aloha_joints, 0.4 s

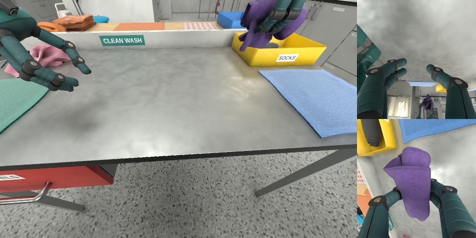R joints 122 71 -122 119 80 -54 -94, 480 -252 979, 37 -9 -93, -91 19 -38, 18, tips 0 -23 145, 12 12 146, -12 12 146. L joints 78 65 -80 89 125 -60 -165, 469 162 902, -12 -57 -82, 98 -21 0, 41, tips 0 29 146, 12 -28 147, -12 -28 147. Torso joints 483. Base. Head -10 48. Camera 186 -13 1036, 66 -12 -74, -17 -98 0
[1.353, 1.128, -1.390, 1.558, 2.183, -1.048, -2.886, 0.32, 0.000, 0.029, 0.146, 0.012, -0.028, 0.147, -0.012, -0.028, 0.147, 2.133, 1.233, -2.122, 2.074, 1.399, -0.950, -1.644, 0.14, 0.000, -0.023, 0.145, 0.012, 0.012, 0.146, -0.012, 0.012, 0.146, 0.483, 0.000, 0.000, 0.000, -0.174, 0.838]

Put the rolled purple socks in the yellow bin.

[1.354, 1.129, -1.390, 1.560, 2.182, -1.047, -2.885, 0.32, 0.000, 0.029, 0.146, 0.012, -0.028, 0.147, -0.012, -0.029, 0.146, 2.134, 1.234, -2.122, 2.076, 1.398, -0.951, -1.642, 0.02, 0.000, -0.020, 0.145, 0.012, 0.010, 0.146, -0.012, 0.010, 0.146, 0.483, 0.008, -0.014, -0.012, -0.173, 0.838]
